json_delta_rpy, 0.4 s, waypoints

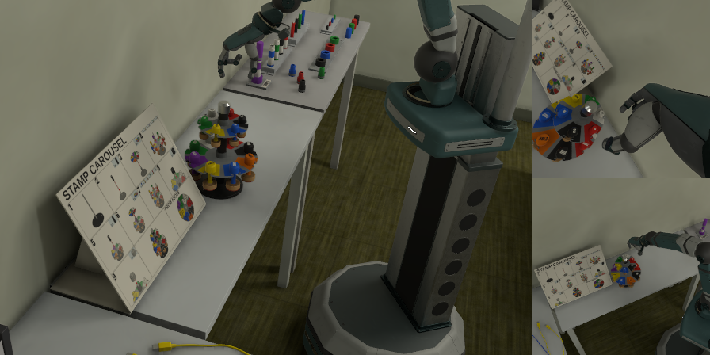R 583 -117 325, 0 0 -100, 97 -25 0, 39, tips 15 10 124, 15 84 125, 7 43 74. Base. Camera 1073 1408 1071, -31 -77 -55, -95 31 9

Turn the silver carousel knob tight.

{"arm": {"position": {"x": -16.4, "y": -18.0, "z": 4.9}, "rotation": {"roll": 0.0, "pitch": 0.1, "yaw": -2.3}, "thumb": {"thumb_x": 0.2, "thumb_y": -0.1, "thumb_z": 0.0}, "index": {"index_x": 0.0, "index_y": 0.2, "index_z": 0.0}, "middle": {"middle_x": -0.8, "middle_y": -0.4, "middle_z": 0.0}}}
